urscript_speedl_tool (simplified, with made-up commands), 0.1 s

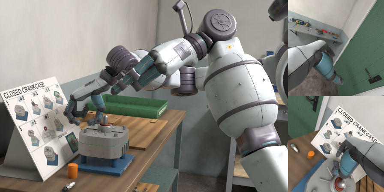R -178 376 1503, 0 100 0, -100 0 -4, 9, tips 24 37 133, 26 80 136, 9 55 92. L -34 148 998, -78 61 14, 14 -4 99, 68, tips 21 2 153, 21 -118 155, 9 -54 93. Base. Camera 1380, 1 17 99, 100 -7 0

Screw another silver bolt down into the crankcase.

right: speedl(in_tool([-0.007, -0.002, 0.025, 0.00, 0.00, 0.00]), a=5)
right: rq_move(236)
right: set_thumb([0.000, 0.000, 0.000])
right: set_index([0.000, 0.000, 0.000])
right: set_middle([0.000, 0.000, 0.000])
left: speedl(in_tool([0.000, 0.000, 0.000, 0.00, 0.00, 0.00]), a=5)
left: rq_move(110)
left: set_thumb([0.000, 0.000, 0.000])
left: set_index([0.000, 0.000, 0.000])
left: set_middle([0.000, 0.000, 0.000])
set_base([0.000, 0.000, 0.00])
